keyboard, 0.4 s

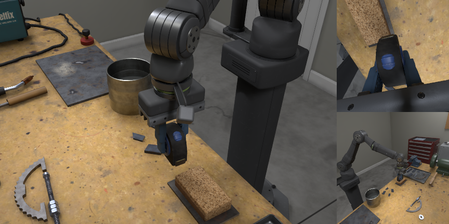R 6 445 516, 0 100 0, -89 0 -46, 32. Camera 561, 0 59 81, 100 0 0

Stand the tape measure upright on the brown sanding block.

> d52 f23 s35 q2 x32
